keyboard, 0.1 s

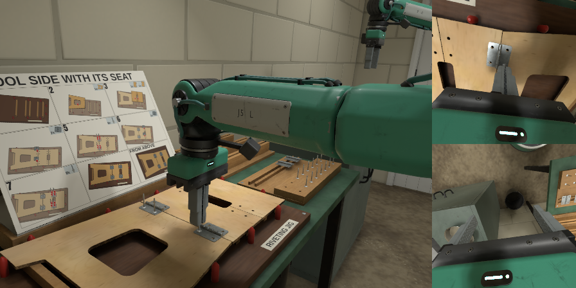R 580 18 1205, 0 100 0, -59 0 -81, 110. L -23 281 505, 0 100 0, -59 0 -81, 2. Base. Camera 338, 1 27 96, 100 -4 0

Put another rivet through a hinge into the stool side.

L> z15
